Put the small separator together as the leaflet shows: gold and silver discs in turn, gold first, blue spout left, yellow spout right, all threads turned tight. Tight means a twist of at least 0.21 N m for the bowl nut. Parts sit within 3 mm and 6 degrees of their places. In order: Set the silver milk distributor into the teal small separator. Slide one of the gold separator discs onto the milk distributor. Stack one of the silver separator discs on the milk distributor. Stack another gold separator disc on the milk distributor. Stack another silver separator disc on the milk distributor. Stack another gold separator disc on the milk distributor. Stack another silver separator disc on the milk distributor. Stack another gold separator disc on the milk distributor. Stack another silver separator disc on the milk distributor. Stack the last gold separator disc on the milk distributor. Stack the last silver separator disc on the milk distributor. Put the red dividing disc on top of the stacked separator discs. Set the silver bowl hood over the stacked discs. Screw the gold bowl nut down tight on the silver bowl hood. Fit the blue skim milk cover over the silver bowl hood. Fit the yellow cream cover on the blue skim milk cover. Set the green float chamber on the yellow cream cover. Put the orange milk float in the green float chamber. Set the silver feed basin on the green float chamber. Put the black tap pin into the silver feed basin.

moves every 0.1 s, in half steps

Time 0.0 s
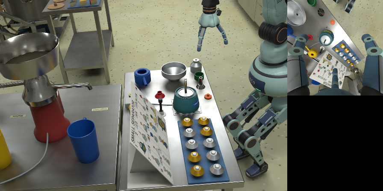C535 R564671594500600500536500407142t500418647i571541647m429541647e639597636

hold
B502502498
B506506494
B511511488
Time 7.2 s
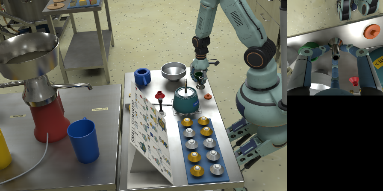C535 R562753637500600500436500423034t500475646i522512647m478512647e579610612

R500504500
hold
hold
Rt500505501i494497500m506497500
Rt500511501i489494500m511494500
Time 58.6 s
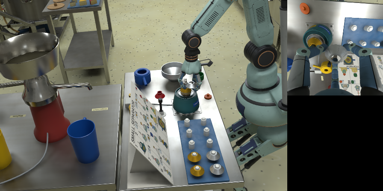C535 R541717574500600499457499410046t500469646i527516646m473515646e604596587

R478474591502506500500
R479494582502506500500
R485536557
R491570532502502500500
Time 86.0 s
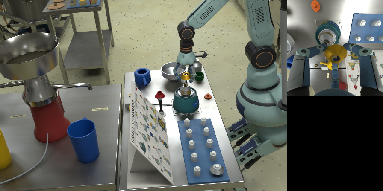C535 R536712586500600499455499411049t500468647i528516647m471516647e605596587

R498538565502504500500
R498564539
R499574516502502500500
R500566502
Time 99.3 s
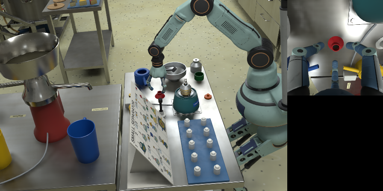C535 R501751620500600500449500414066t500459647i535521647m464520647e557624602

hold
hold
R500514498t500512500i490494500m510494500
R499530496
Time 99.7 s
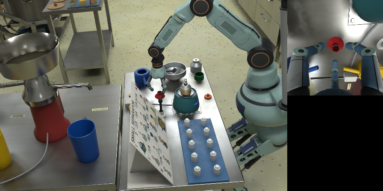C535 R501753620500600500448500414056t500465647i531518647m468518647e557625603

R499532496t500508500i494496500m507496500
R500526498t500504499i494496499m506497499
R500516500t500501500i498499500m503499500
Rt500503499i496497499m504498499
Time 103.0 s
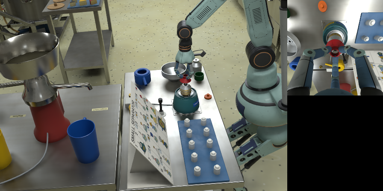C535 R536716593500600500453500412021t500481646i516510646m484510646e602597588

R502522500
hold
hold
R498500500
hold
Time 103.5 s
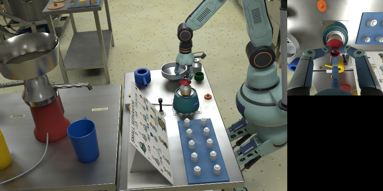C535 R536718593500600500453500412021t500481646i516510646m484510646e600597588

hold
hold
R500504498499500496500
R502508498499500492500
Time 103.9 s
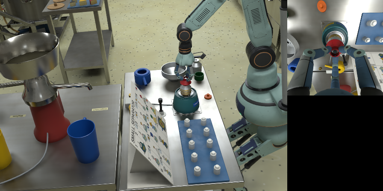C535 R536719593502600500453501412021t500481646i516510646m484510646e599597588

R500518498
R500528500
R502528500
R500522500
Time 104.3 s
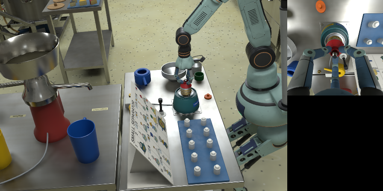C535 R536724593504600500453501412021t500481646i516510646m484510646e595599588

R500514500
Rm516493492
hold
hold
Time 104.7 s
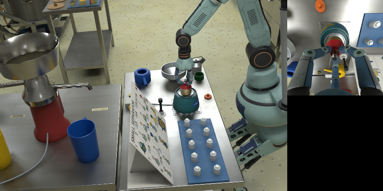C535 R536725593504600500453501412021t500481646i516510646m485510646e593599588

hold
Rt500506497i492495496m508496496
Rt500499500i499500500m500499500
Rt500498500i502501500m498501500
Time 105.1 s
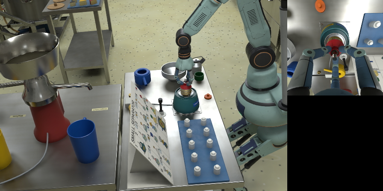C535 R536725593504600500453501412024t500480646i517510646m483511646e593599588

Rt500496500i503502500m497502500
Rt500490500i510506500m491505500
Rt500477500i521512500m479512500
Rt500474500i524513500m476513500
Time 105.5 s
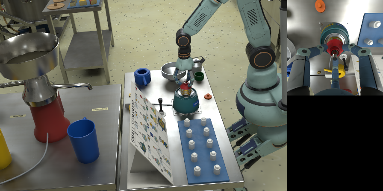C535 R536725593504600500453501412054t500464646i530518647m471518646e594599588

Rt500481500i518510500m481510500
Rm490505500
hold
hold
hold
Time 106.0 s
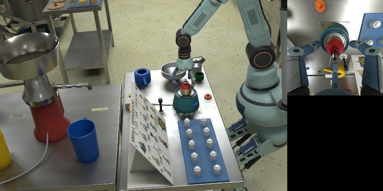C535 R536725593504600500453501412083t500451646i543525646m457525646e593599588

R501496506
R505488517
R513490542500504500500
R522502573500506502500
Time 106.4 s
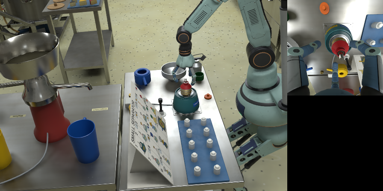C535 R538724599503600499452501413083t500451646i543525646m457525646e595599589

R526510595502508502500
R529514605502510500500
R529516605502510500500
R529516605502510502500
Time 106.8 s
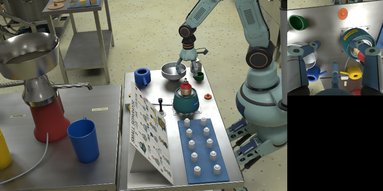C535 R544727621502600499445501416083t500450646i543525646m457525646e594599593

R529514605502510502500
R530514607502512500500
R530516607502514500500
R529516605502512500500
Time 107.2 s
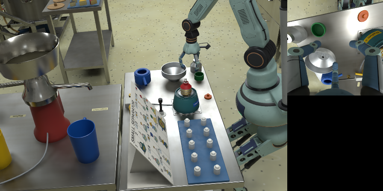C535 R550730644502600499438500422083t500450646i543525646m457525646e590602602

R529516605502512500500
R529516605502512502500
R530516607502512502500
R529516605502510500500
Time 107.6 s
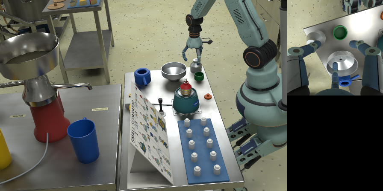C535 R557733667501600499432500427083t500450646i543525646m457525646e586606614

R528516597502508500500
R524514587502506500500
R517518564502504500500
R509524533502504502500
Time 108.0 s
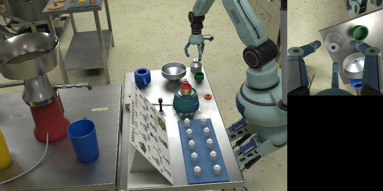C535 R561737683500600499429500430083t500450646i543525646m457525646e585612627

R502522512
R500510502502500500500
R500502500
hold
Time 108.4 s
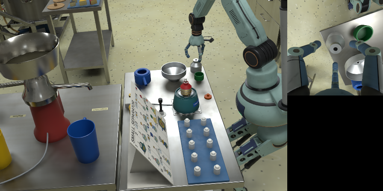C535 R561739684500600500428500430083t500450646i543525646m457525646e585614629

hold
hold
R498518500
R496540501
R496558501
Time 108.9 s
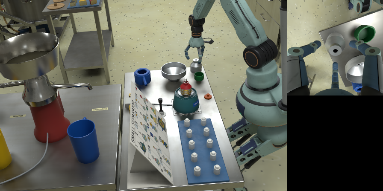C535 R561743684500600500428500430083t500450646i543525646m457525646e583616631

R498564500
R500554500
R500536500
R500518500
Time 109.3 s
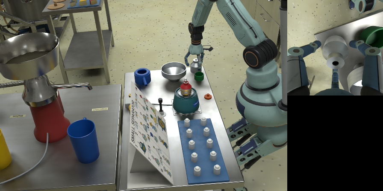C535 R561755684500600500428500430083t500450646i543525646m457525646e580622637

hold
hold
hold
Rt500512500i490494500m510494500
Rt500506500i493496500m507496500
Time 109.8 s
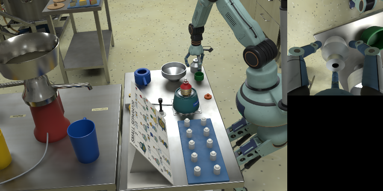C535 R561755684500600500428500430074t500456646i540523647m461523647e579622637

Ri497498500m503498500
Rt500504500i496497500m504497500
Rt500507499i491495498m509495498
Rt500516497i480489495m520489495
Rt500523493i471484489m528484489
hold
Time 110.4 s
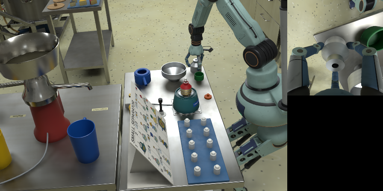C535 R561755684500600500428500430065t500460646i535520646m465520646e579622637

R500488498
R499466496
R495442483500498500500m527484490
R490422463500494500500
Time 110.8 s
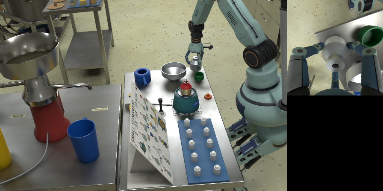C535 R560748682500600500429500430064t500460646i535521646m465521646e581618632

R484418442500492500500
R477430423500494500500
R475442411500492500500
R474450405498492500500
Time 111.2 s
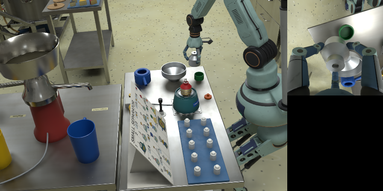C535 R556733667500600501433501426064t500460646i535521646m465521646e586607615

R474454405498492498500
R472454405498490498500
R472452405498490500500
R472452405498490500500
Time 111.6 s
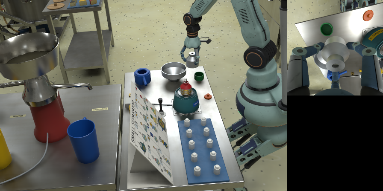C535 R550723646500600501438501422064t500460646i535521646m465521646e593600600

R472454403498490500500
R472454403498490500500
R472452403498490500500
R472452405498490500500
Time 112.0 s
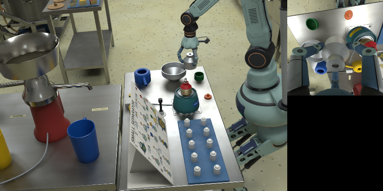C535 R545712625500600501444501417064t500460646i535521646m465521646e603596589

R472454403498490500500
R472456401498490500500
R472472405498492500500
R473498409498494500500
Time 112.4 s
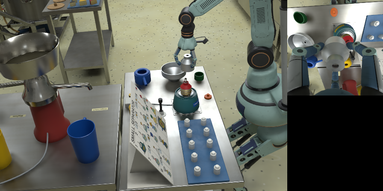C535 R539704604500600501449501414064t500460646i535521646m465521646e611595586

R478532429498494500500
R484566454498494500500
R492576475
R494558491498498500500
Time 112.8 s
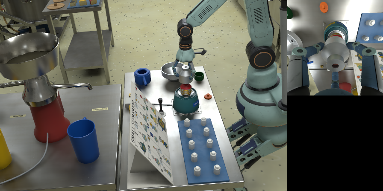C535 R536715593500600501453501412064t500460646i535521646m465521646e603597588

R500532498
R500512500
hold
R500500500i473483490m527483490
hold
